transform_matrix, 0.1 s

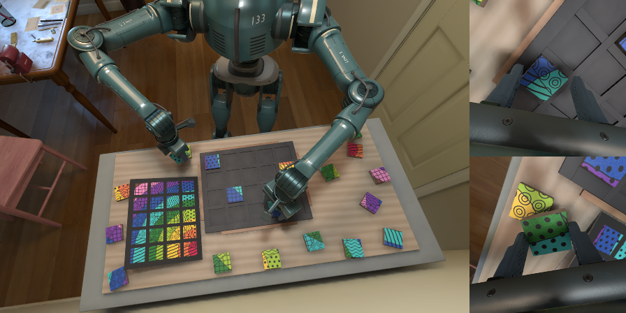R 467 -168 82, 0 -1 -100, 52 85 -1, 53. L 602 195 69, 12 -9 -99, -69 -72 -2, 63. Base. Camera 766 125 820, -40 -11 -91, -18 98 -4
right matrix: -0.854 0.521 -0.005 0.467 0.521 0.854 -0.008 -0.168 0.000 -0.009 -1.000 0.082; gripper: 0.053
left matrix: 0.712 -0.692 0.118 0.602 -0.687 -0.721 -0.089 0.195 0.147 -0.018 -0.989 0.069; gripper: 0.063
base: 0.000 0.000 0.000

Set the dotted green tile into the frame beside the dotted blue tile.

right matrix: -0.735 0.679 -0.006 0.458 0.679 0.735 -0.007 -0.116 -0.001 -0.009 -1.000 0.082; gripper: 0.048
left matrix: 0.828 -0.527 0.194 0.618 -0.518 -0.850 -0.097 0.260 0.215 -0.020 -0.976 0.069
